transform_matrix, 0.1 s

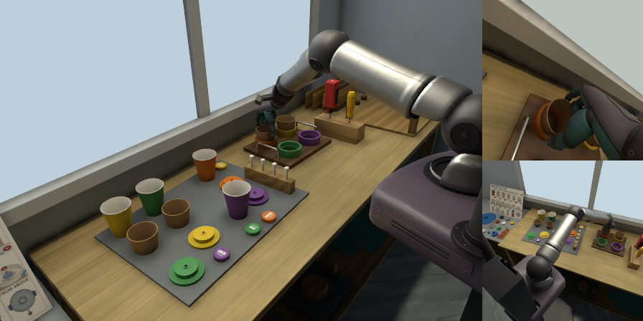R 801 -47 77, 0 -1 -100, 100 2 0, 52, tips 15 1 124, 15 91 125, 6 45 63, -10 43 56, -22 42 51. Base. Camera -215 655 645, 76 -43 -49, -52 -85 -5
matrix: -0.020 1.000 0.000 0.801 1.000 0.020 -0.006 -0.047 -0.006 0.000 -1.000 0.077; gripper: 0.052; thumb: 0.015 0.001 0.124; index: 0.015 0.091 0.125; middle: 0.006 0.045 0.063; ring: -0.010 0.043 0.056; little: -0.022 0.042 0.051
base: 0.000 0.000 0.000

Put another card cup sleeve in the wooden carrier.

matrix: -0.020 1.000 0.001 0.801 1.000 0.020 -0.006 -0.047 -0.006 0.001 -1.000 0.091; gripper: 0.061; thumb: 0.015 -0.005 0.124; index: 0.015 0.099 0.125; middle: 0.006 0.043 0.070; ring: -0.010 0.041 0.060; little: -0.022 0.041 0.054
